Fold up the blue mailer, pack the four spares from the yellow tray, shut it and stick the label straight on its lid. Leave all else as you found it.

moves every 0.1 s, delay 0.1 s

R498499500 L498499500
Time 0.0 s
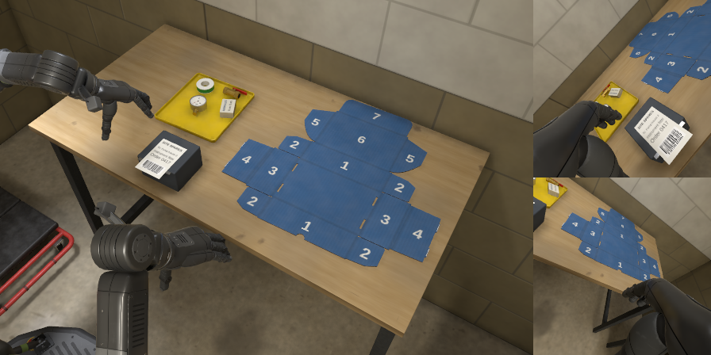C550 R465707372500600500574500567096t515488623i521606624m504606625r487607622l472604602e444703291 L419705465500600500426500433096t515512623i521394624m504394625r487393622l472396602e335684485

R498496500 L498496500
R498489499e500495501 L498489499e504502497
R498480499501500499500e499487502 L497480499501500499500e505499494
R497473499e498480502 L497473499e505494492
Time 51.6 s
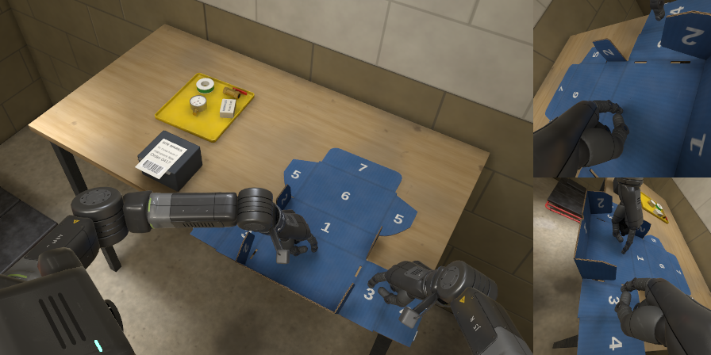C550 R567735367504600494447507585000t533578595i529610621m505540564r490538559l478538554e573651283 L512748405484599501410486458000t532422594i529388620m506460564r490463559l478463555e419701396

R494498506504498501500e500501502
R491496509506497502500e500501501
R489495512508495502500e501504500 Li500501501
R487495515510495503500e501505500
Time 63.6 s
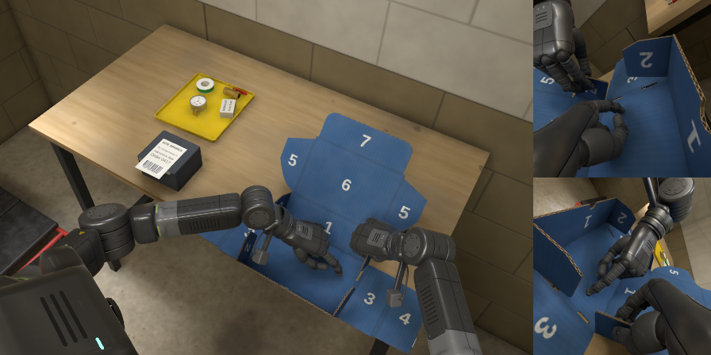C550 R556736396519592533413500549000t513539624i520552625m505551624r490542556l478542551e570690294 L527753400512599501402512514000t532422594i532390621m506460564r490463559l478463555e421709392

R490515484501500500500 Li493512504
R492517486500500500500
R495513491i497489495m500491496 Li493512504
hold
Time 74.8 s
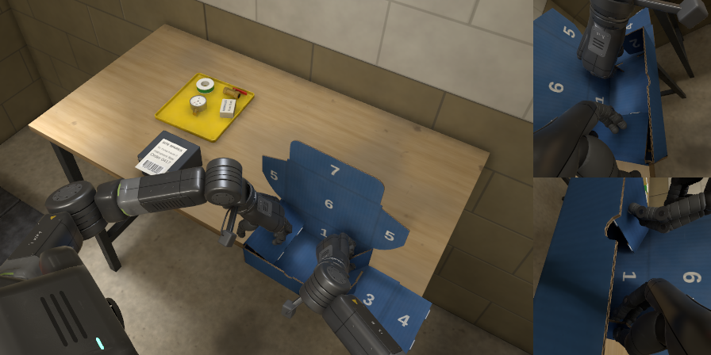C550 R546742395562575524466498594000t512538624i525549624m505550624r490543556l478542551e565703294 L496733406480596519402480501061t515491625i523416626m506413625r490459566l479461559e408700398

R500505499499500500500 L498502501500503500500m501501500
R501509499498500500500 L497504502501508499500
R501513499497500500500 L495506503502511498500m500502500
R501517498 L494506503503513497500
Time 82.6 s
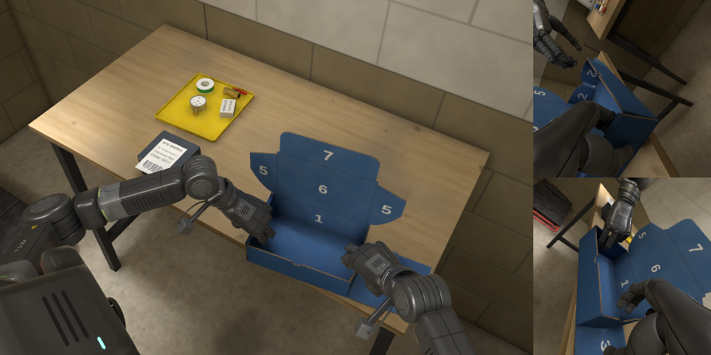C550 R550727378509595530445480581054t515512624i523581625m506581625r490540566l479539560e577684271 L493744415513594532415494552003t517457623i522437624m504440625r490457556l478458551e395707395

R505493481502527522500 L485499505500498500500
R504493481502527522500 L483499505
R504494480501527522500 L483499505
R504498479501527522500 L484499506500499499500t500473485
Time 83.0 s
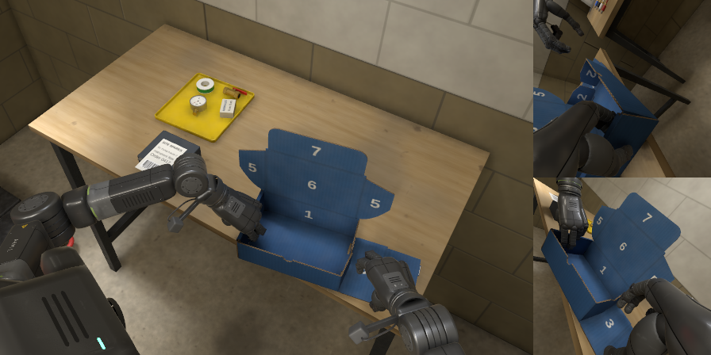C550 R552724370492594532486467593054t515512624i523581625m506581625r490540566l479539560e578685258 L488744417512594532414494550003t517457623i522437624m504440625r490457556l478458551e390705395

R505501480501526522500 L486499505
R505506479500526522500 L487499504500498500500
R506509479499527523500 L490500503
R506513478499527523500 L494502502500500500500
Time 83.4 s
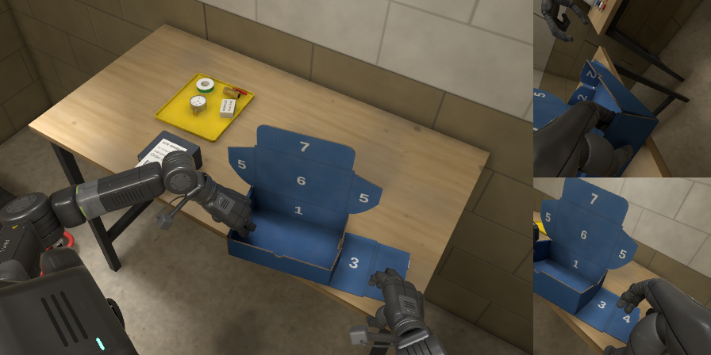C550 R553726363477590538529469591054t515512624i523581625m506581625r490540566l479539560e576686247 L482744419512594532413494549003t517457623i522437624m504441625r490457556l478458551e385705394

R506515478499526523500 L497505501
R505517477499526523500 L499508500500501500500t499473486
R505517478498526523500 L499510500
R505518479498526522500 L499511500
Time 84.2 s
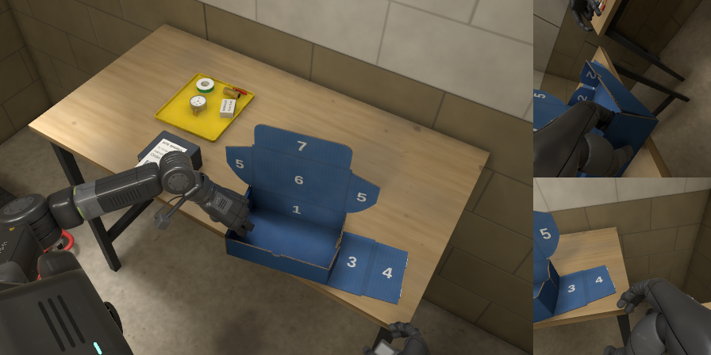C550 R557736348462574555583502556054t515512624i523581625m506581625r490540566l479539560e572687233 L482744420513594532414495550003t517458623i522438624m504441624r489457555l478458551e384705394

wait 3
R500500502
R500501504
hold
hold
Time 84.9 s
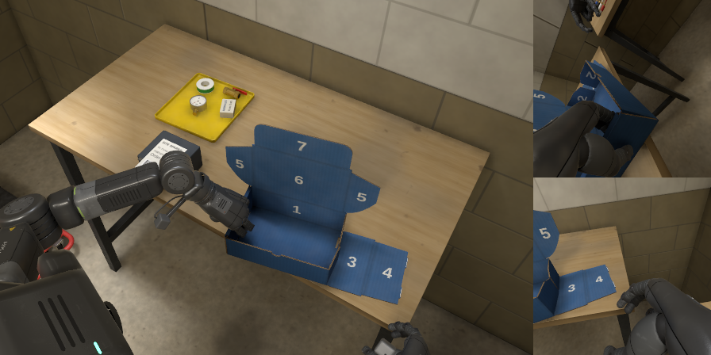C550 R557736349462574555583502556054t515512624i523581625m506581625r490540566l479539560e572688233 L482744420513594533414495550003t518457623i522438624m504441624r489457555l478458551e384705394

hold
L499505500
L499501499
L499498500499501501500
L499497500500502500500
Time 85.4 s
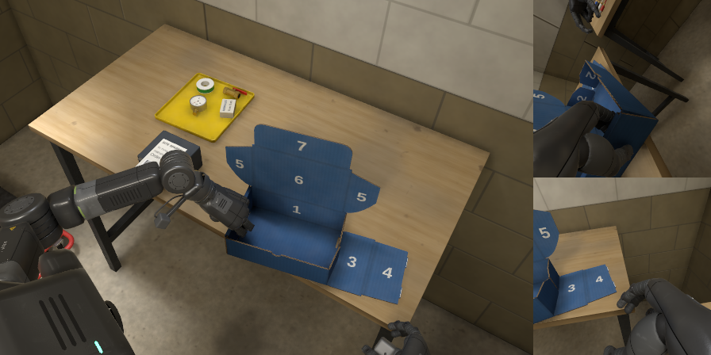C550 R557736349461575554583502556054t515512624i523581625m506581625r490540566l479539560e572688233 L482744420513594532414494550003t518457623i522437624m504441624r489457556l478458551e384705394

L498497501500504499500
L498497501500506499500
L498498501500508500500
L499499501500509500500
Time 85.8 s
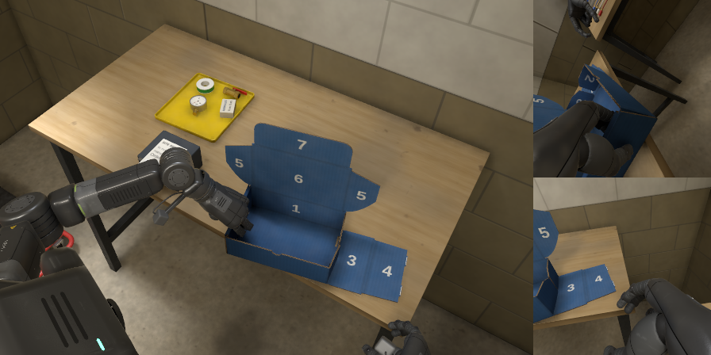C550 R557736349461575554583502556054t515512624i523581625m506581625r490540566l479539560e572688233 L481743420514594531416495555003t518457622i522437624m504441624r490457556l478458551e384705394

R499500500 L498499501500510500500t501473485i499514495
L498499501500509500500
L499499501500508500500
L499500501500506500500
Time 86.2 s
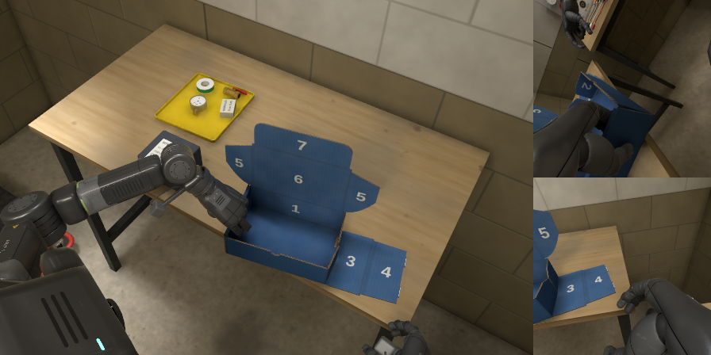C550 R557736349461575554583502556054t515512624i523581625m506581625r490540566l479539560e572688233 L481743420518594529424494565002t519456622i522435624m504441624r490457556l478458551e386704395

L499499501500504500500
L499499500500503500500
L499501500
L499505500t499474486i500515495
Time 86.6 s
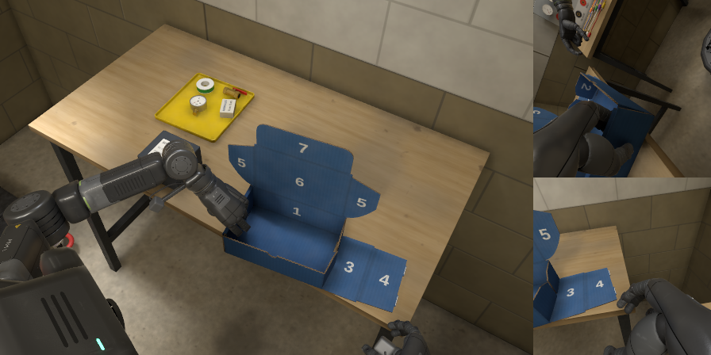C550 R557737349461575554583502556054t515512624i523581625m506581625r490540566l479539560e572688233 L481743421520594528428494569002t519456622i522435624m504441624r490457556l478458551e387704395

L499508500
L499510499
L499511499
hold
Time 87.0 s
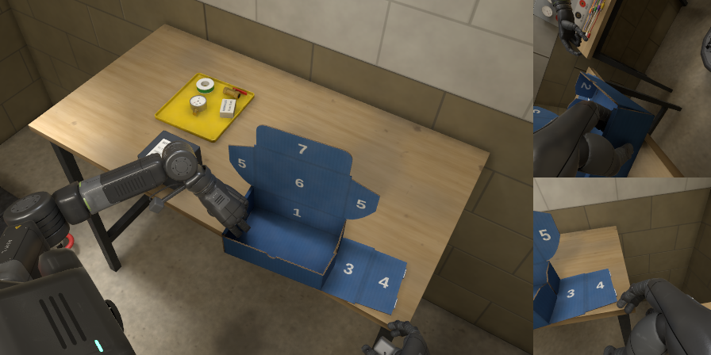C550 R557736349462575554583502556054t515512624i523581625m506581625r490540566l479539560e572688233 L481744421521594528428495570002t519456622i523436624m504442624r489457556l478458551e387705395

hold
R506501520494495495500e506507522 Lt501473485i499513496
R511502540489489489500e510514546
R514502554486484486500
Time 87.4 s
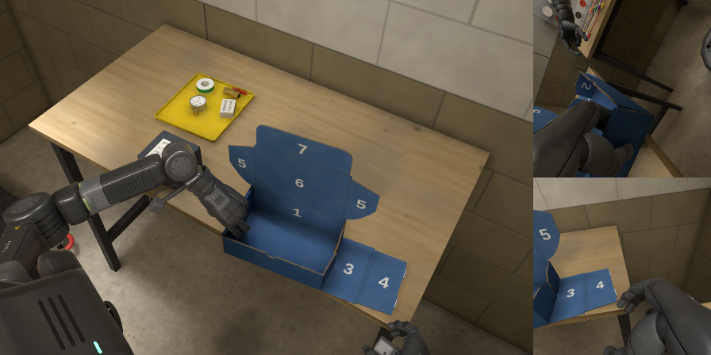C550 R557737350462576552582502557054t515512624i523581625m506581625r490540566l479539560e573689235 L481744421521594528428495570002t519456622i522436624m504442624r489457556l478458551e387705395

R513504553485484486500
R513503552485484486500
R513502552485484486500
R513503552485484486500
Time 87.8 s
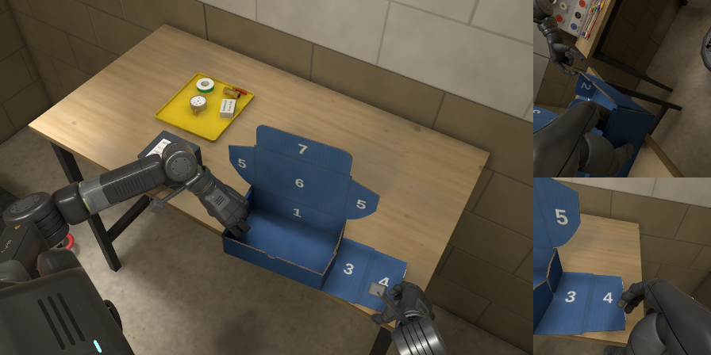C550 R563739370469591528568501573054t515512624i523581625m506581625r490540566l479539560e576694260 L481744421521594528428495570002t519456622i522436624m504442624r489457556l478458551e387705395

R513504552485484485500
R513504551486484485500e484489569
R512505549486485486500e478487567
R510510540489488488500e477491556
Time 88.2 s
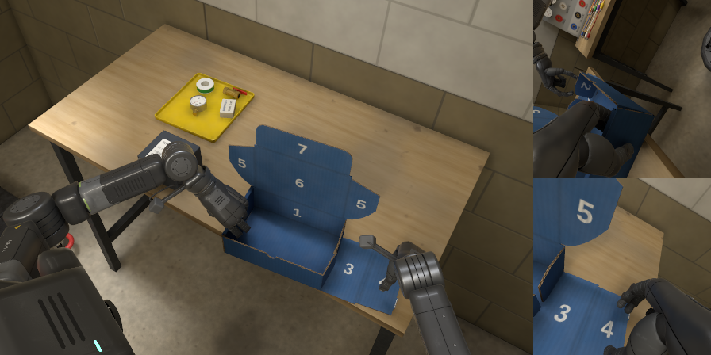C550 R568741389483598503551506586054t515512624i523581625m506581625r490540566l479539560e572692288 L481744421521594528429495570002t519456622i522436624m504442624r489457556l478458551e387705395

R508516529492491491500
R506522514
R503523505499499498500
R500520497 L499509499
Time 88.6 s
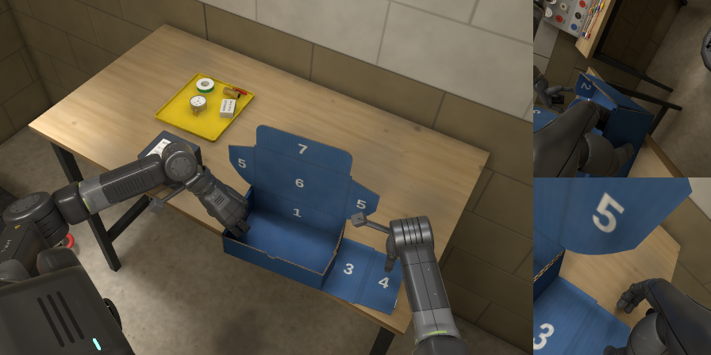C550 R571746401495599490540511591054t515512624i523581625m506581625r490540566l479539560e563690305 L481744421521594528429495570002t519456622i522436624m504442624r489457556l478458551e387705395

R498511495 L499506499
R497509490 L499502499
R495509487i501500501 L499497499
R495509485498501500500m500499501 L499496500
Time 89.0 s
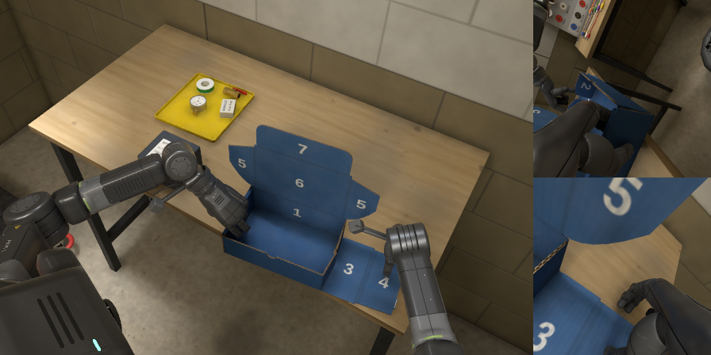C550 R571749401496600492540509591055t515512624i523583625m506582625r490540566l479539560e564693304 L481744421521594528429495570002t519456622i522436624m504442624r490457556l478458551e387705395

R494509484497502501500
R494509482497503501500i500492500
R494509479496504501500i500490500
R493509477496506501500i499489500
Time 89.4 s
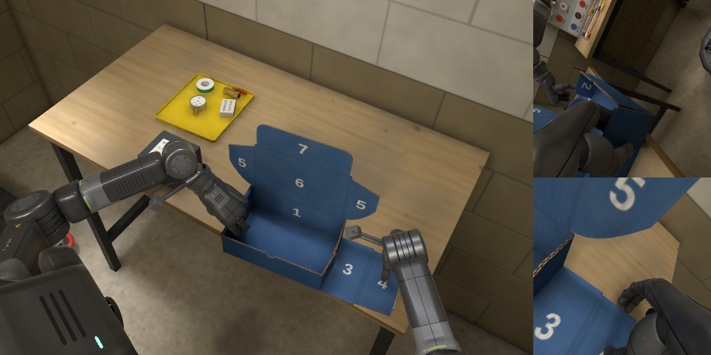C550 R570749397496600493542508590058t515512624i524587625m506582625r490540566l479539560e566693300 L481743421520594528429495570002t519456622i522435624m504442624r490457556l478458551e387704395

R493509476497507501500 L501499500
R493509476497507501500i499493500m500497501
R494509478497506501500 L501499500
R495509481497505502500m500496501
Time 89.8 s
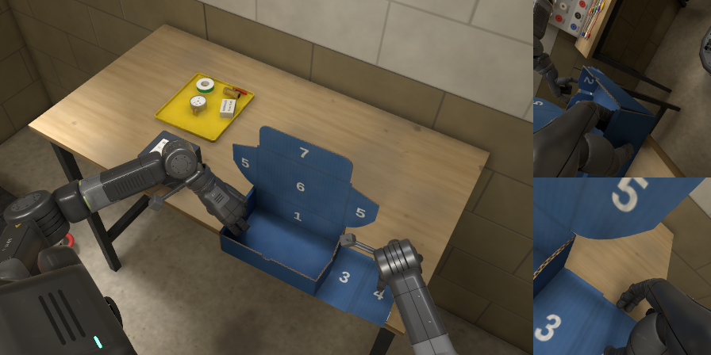C550 R567749391497600493549508587054t515512624i524580625m507583625r490540566l479539560e569694294 L481743421520594528429494570002t519456622i523436624m504441624r490457556l478458551e388704395

R496509486i500498500e503499495
R497509489497502502500i500499500e501500499 L501502499
R498508492i500501500m499495501 L501506499
R499508495 L500508499
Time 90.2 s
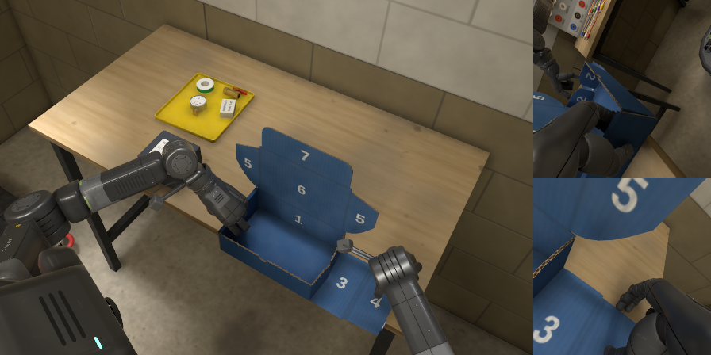C550 R566749387496600493553508585053t515512624i524577626m507583625r490540566l479539560e570693291 L481744421520594528429494570003t519456622i523436624m504441624r490457556l478458551e388704395

R501507498i500501500m499494501 L500510499
R503505502i500501500m499495500 L500511499
R505501505i500502500
R505492504i500503500
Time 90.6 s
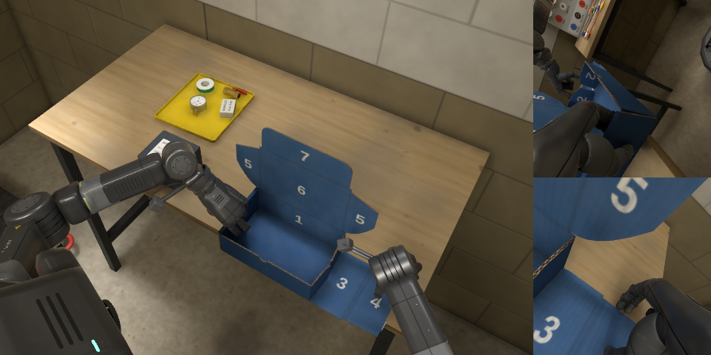C550 R566749387496600492553509584051t515512624i524578625m506580625r490540566l479539560e570693292 L481744421521594528429495570003t519457622i523437624m504441624r489457556l478458551e388705395

R504482501499501502500i500505500m500500501
R499476489504504505500m501503500
R495479474510508509500i500501500m501504500
R492486457517513513500e518502437
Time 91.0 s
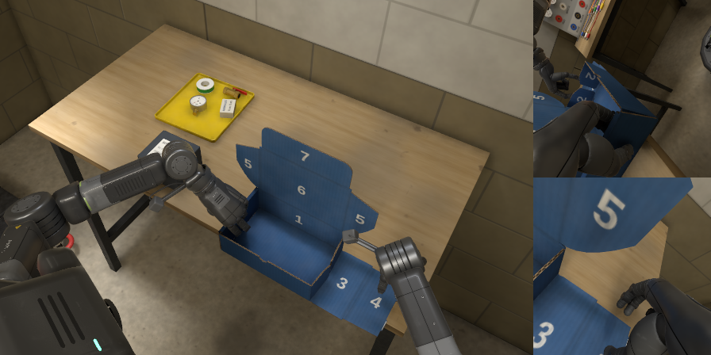C550 R567744387493599493554510583052t515512624i524582625m506578626r490540566l479539560e570691292 L481744421521594528429495570003t519457622i523437624m504441624r489457555l478458551e388705395

R489490447521517517500
R488493442523518519500
R486493441524518520500
R486494442524518520500
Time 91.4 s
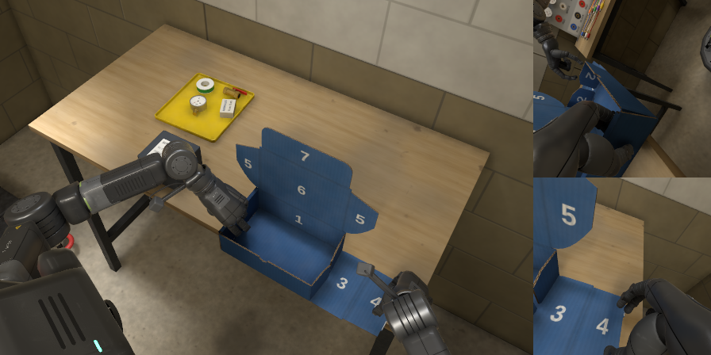C550 R562739369474594522569502572054t515512624i524582625m507581625r490540566l479539560e576693263 L481744421521594528429495570003t519457623i523437624m504441624r489457556l478458551e388705395

R485495445523517519500
R489497465514511513500
R494499486506504506500
hold
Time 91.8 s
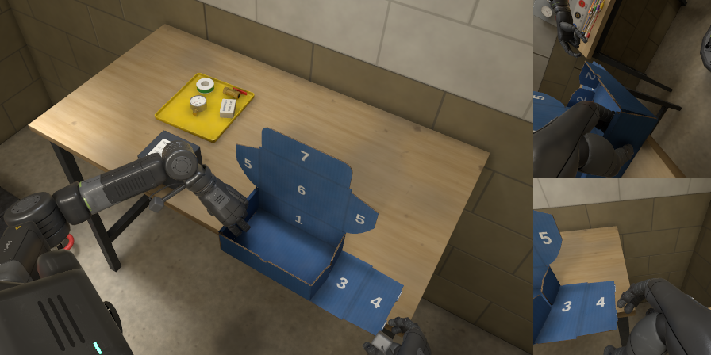C550 R557736349463576554583501556054t515512624i524582625m507581625r490540566l479539560e573688234 L481744421521594528429494570003t518457623i523437624m504441624r489457556l478458551e388705395

hold
hold
hold
R504518502
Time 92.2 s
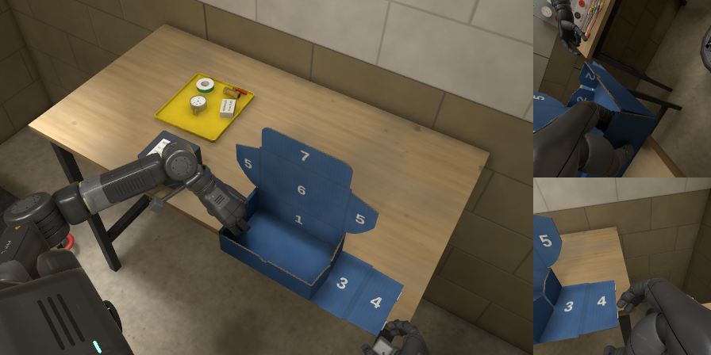C550 R556736349462574555583501556054t515512624i524582625m507581625r490540566l479539560e572688234 L481744421521594529429495570003t518457623i523437624m504441624r489457556l478458551e388705395

R507537502
R506548502
R502545504e498520510
R493538508500501500500
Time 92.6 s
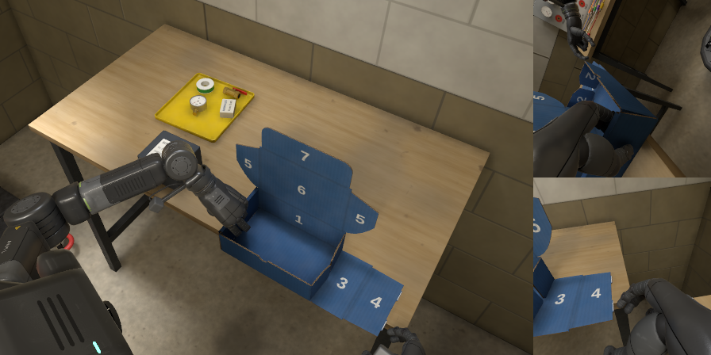C550 R558747350462574555583501556054t515512624i524582625m507581625r490540566l479539560e572692235 L481744421521594529429495570003t518457623i523437624m504441624r489457556l478458551e388705395

R486530512
R482519513
R484508512
R488491509
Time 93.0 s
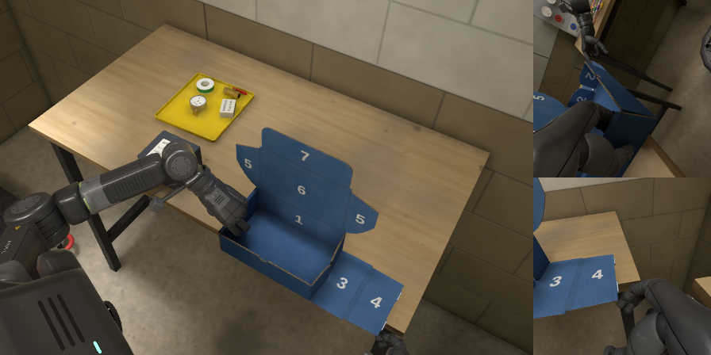C550 R554760353462574555583502555054t515512624i524582625m507581625r490540566l479539560e571701241 L481744421521594529429495570003t518457623i523437624m504441624r489457556l478458551e388705395

R492476506
R494467505500499497500
R491466507499497494500
R488469511499493490500
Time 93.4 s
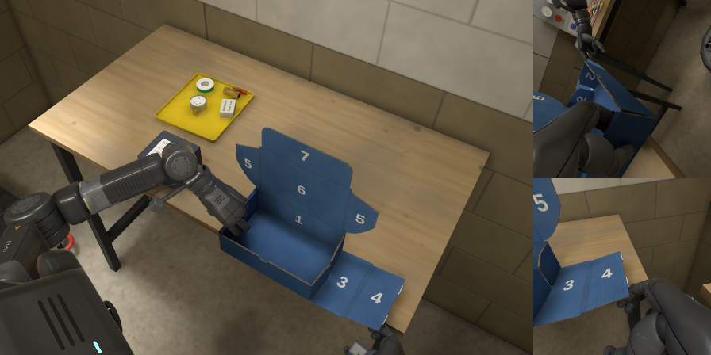C550 R550753356463575555583500555054t515512624i523582625m507581625r490540566l479539560e571701242 L481744421521594529429495570003t518457623i523437624m504441624r489457556l478458551e388705395

R486471515499489488500i501499500
R485475518498484485500
R486478520496479484500e508487524
R489483520494475484500e508484525
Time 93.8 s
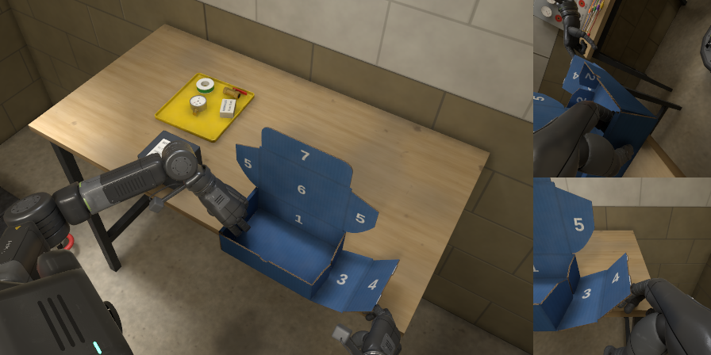C550 R546742360469581550575489565054t515512624i524582625m507581625r490540566l479539560e573699247 L481744421521594529429494570003t519457623i523437624m504441624r489457556l478458551e388705395

R495485519494473486500i500499500e508480521
R498488517494473488500
R499488516494473488500
R497489515497473488500
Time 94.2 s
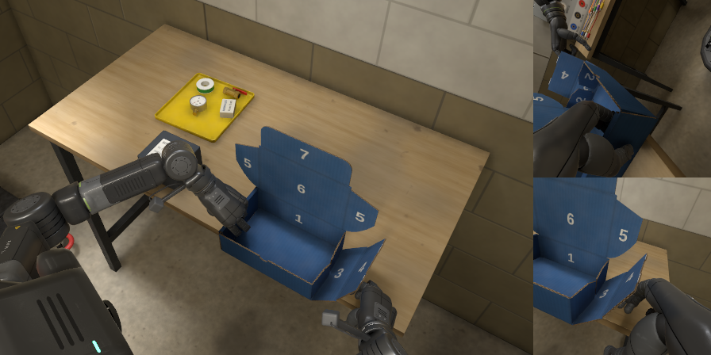C550 R543736366471590533545483588053t515512624i524580625m507581625r490540566l479539560e576692256 L481744421521594529429495570003t519457623i523437624m504441624r489457555l478458551e388705395

R496490515500472490500
R496492514502472491500i500501500
R496491514504472491500
R495492514506472491500
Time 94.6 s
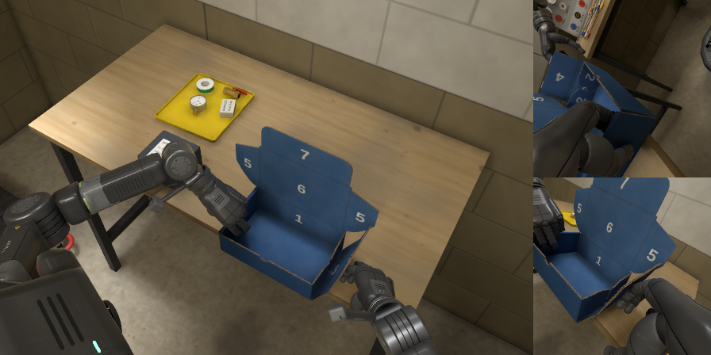C550 R542732371474594521508480598053t515512624i524580625m507581625r490540566l479539560e577686263 L481744421521594529429495570003t519457623i523437624m504441624r489457555l478458551e388705395

R493492515507472491500i501502500
R491493516510472493500
R490495516513473494500
R489497515515474495500
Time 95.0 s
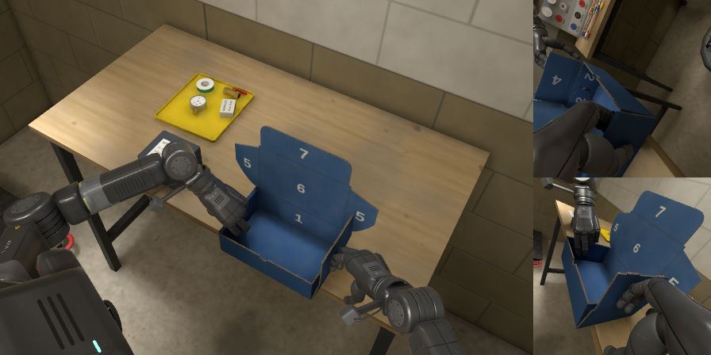C550 R539729377477595521469473591053t515512624i524580625m507581625r490540566l479539560e577686270 L481744421521594528429495570003t519457623i523437624m504441624r489457555l478458551e387705395

R488498516516475494500i500502500
R484503519515478492500
R480511522513481489500i501507501e491513527
R477517523508486482500i501512502e492503529
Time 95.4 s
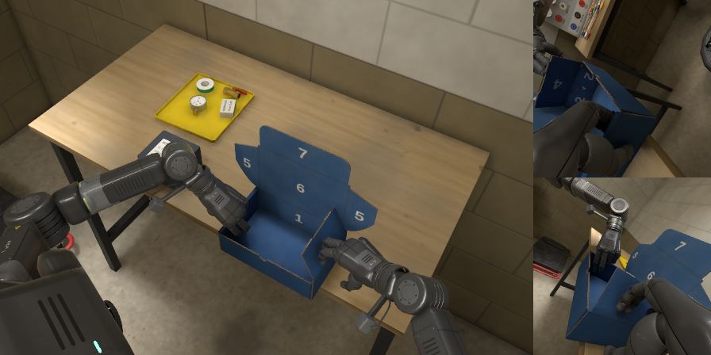C550 R535728383476592532440460569049t515512624i523573624m507581625r490540566l479539560e574694277 L481744421521594529429495570003t519457623i523437624m504441624r489457555l478458551e387705395

R479521521504490476500i501513501e494492529
R486521514498494473500i501508500
R494519506492497472500
R500516501488500472500i501500500
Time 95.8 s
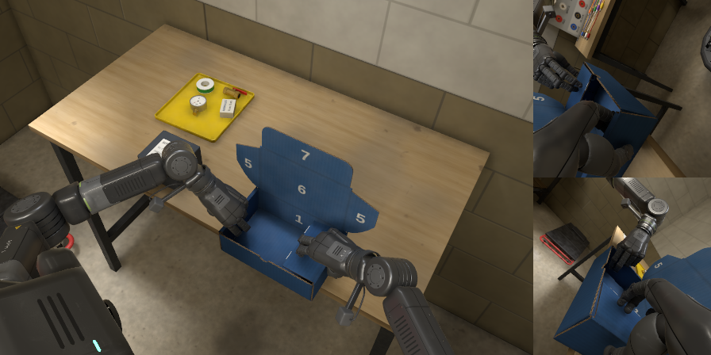C550 R528735391496593536421475556056t515512624i524586626m507581625r490540566l479539560e571693288 L481744421521594528429495570003t518457623i523437624m504441624r489457555l478458551e388705395

R502514499487500473500i500499500
R504514497485500474500i500497500
R505512496485500476500i499497500
R504508497489501483500i499496500
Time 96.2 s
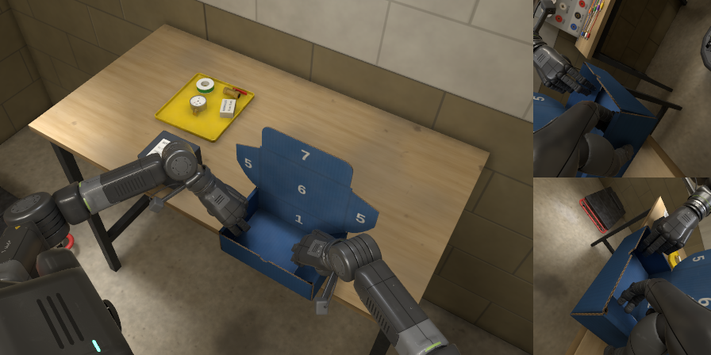C550 R529741390530593521418514556057t515512624i524586626m506582625r490540566l479539560e568684300 L481744421521594528429495570003t518457623i523437624m504441624r489457555l478458551e388705395

Ri500496500
hold
Ri500497500
Ri500497500
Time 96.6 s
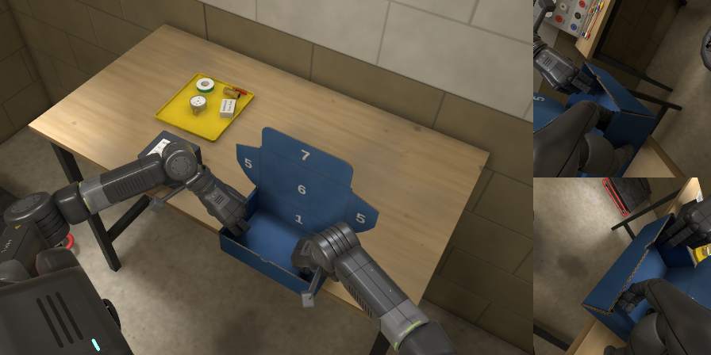C550 R531743389544589512422532554055t515512624i524583625m507581625r490540566l479539560e565681305 L481744421521594528429495570003t518457623i523437624m504441624r489457555l478458551e388705395

Rt500504500i500499500m500495500
Rt500505500i499500500
Ri500501500m500495500
Rt500504500i500501500m500500499
Rt500504500i501500500
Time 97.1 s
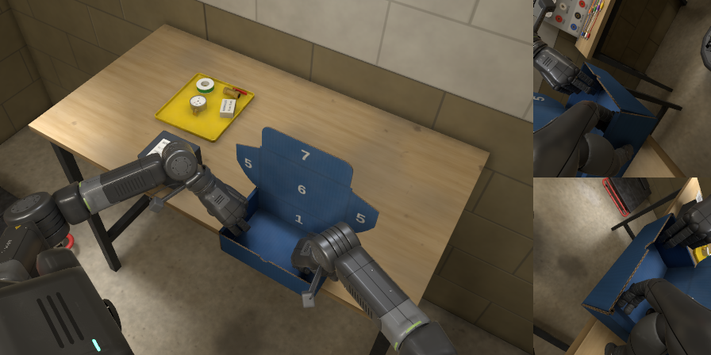C550 R531743389544589512422532554050t515516624i523583625m507579626r490540566l479539560e565681305 L481744421521594528429495570003t518457623i523437624m504441624r489457555l478458551e388705395

hold
Rt500503500
Rt500503500m500500501
Rt500503500
Rt500503500
Rt500503500
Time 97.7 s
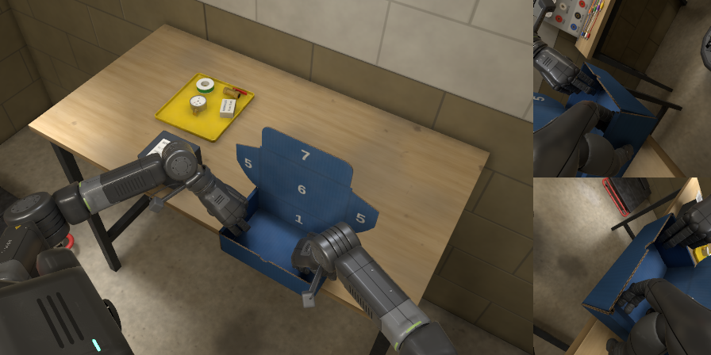C550 R531743389544589512422532554045t515522624i524584625m507581626r490540566l479539560e565681305 L481744421521594528429495570003t518457623i523437624m504441624r489457555l478458551e388705395

Rt500503500m500500499
Rt500503500
Rt500503500
Rt500503500
Rt500503500
Rt500503500
Rt500503500
Rt500503500
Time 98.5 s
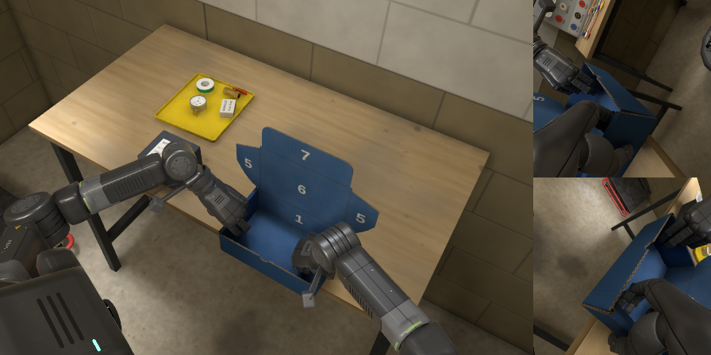C550 R531743389544589512422532554038t515529624i524584625m507581625r490540566l479539560e565681305 L481744421521594528429495570003t518457623i523437624m504441624r489457555l478458551e388705395

hold
Rt499502500
Rt499502500
hold
Rt500503500
hold
Rt500501499i499498500m500499500
R501500500t502515495i499491500m500492499r500501498l500500498
Rt503527488i499484498m499485497r500500497l501500497
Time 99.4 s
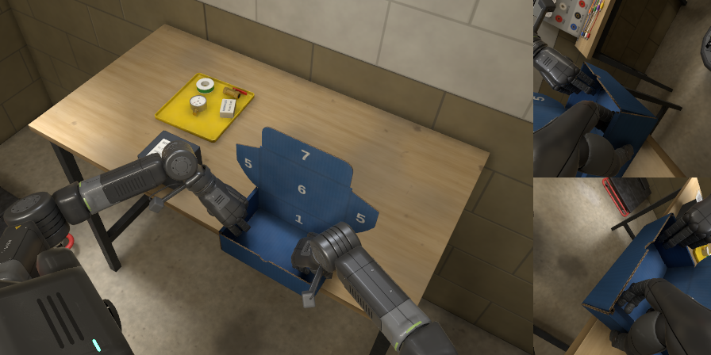C550 R531743389544589512422532554034t515533625i524584625m507581625r490540566l479539560e565681305 L481744421521594528429495570003t518457623i523437624m504441624r489457555l478458551e388705395

Rt504532484i499481497m499483495r500500497
R500499500i499486498m499487496r500500497l501501497
R500499500t504531485i499486498m500485496r500500497
R500499500i499486498r500500497l501500498e500495501
